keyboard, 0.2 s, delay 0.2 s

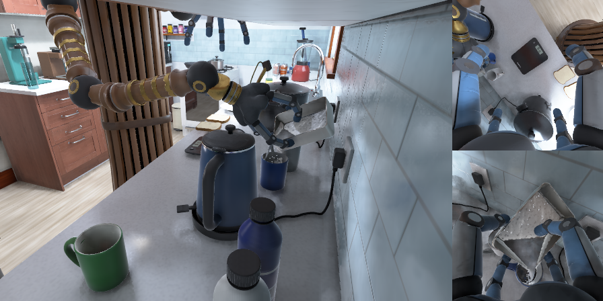R 187 245 703, 87 48 9, -19 50 -85, 105, tips 0 -62 178, 32 0 171, 1 63 179, -62 0 179. L -35 32 1008, -1 96 -26, -98 3 18, 195, tips 0 110 179, 110 0 179, 0 -110 179, -110 0 179. Camera 434, 0 43 91, 100 -1 0

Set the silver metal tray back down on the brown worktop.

R> r1 s1 i1 e1 l1 x15
